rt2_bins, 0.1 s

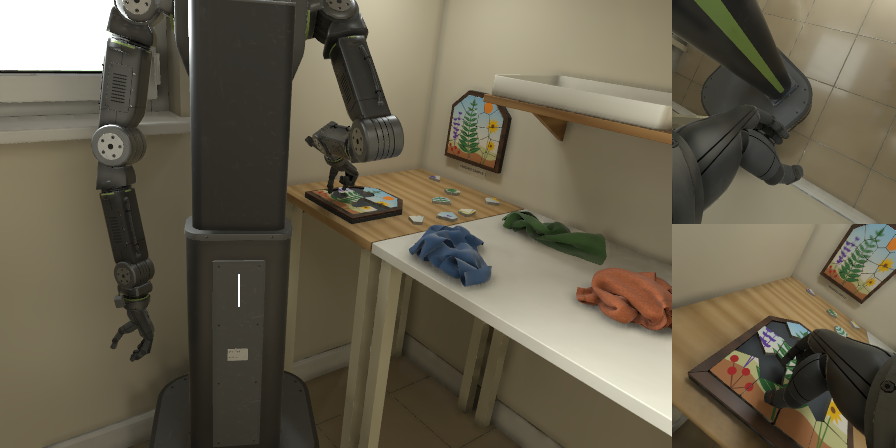R 248 -288 849, 18 12 -98, 54 -84 0, 27, tips 13 12 105, 13 65 105, 5 37 59, -9 34 52, -18 33 48. L -65 266 530, -8 60 -80, 6 80 60, 40, tips 13 -13 104, 18 -66 105, 3 -66 106, -10 -66 102, -23 -68 92. Base. Camera -1234 24 1335, 91 -19 -37, -18 -98 8

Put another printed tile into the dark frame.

0 138 114 132 127 127 123 174 128 128 128 128 128 128 128 128 129 128 128 129 128 127 129 128 128 128 128 128 128 128 128 128 128 128 128 128 128 128 128 128 128 128 128 128 128 128 128 128
